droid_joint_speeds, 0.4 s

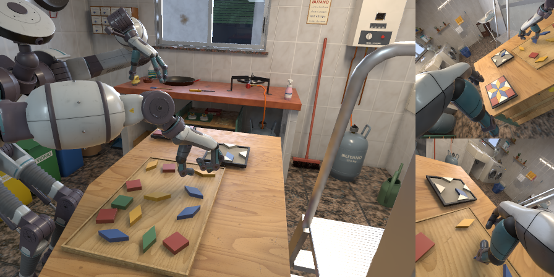R joints 134 47 -96 90 83 -51 18, 901 -188 51, 6 2 -100, 88 48 6, 20, tips 24 30 133, 25 86 135, 8 54 93. L joints 143 66 -68 136 86 -98 68, 550 220 244, 0 0 -100, -100 0 0, 119, tips 22 14 152, 30 -130 154, 6 -130 154. Torso joints 278. Camera 1055 -839 445, -19 90 -38, 97 22 4

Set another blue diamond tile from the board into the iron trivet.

[-0.13, 0.14, 0.07, -0.02, 0.23, 0.05, -0.51, 0.83, 0.000, 0.000, 0.000, 0.000, 0.000, 0.000, 0.000, 0.000, 0.000, -0.02, 0.01, -0.01, 0.01, -0.01, 0.01, 0.00, 0.00, 0.000, 0.000, 0.000, 0.000, 0.000, 0.000, 0.000, 0.000, 0.000, 0.008]
